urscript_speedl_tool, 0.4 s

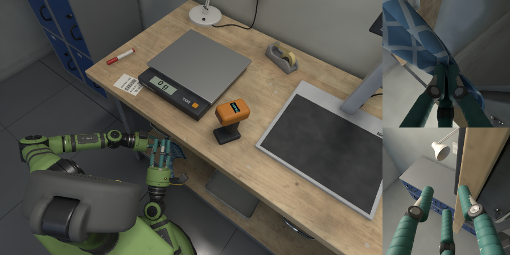R -76 745 409, 9 -47 88, 76 60 24, 37. L -81 966 521, 94 34 8, 5 -35 93, 5. Camera 1616, 3 84 54, 100 -3 0

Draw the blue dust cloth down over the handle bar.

speedl(in_tool([-0.057, -0.017, 0.016, -0.31, -0.19, 0.07]), a=5) # right
rq_move(163) # right
speedl(in_tool([0.000, 0.000, 0.000, 0.00, 0.00, 0.00]), a=5) # left
rq_move(250) # left
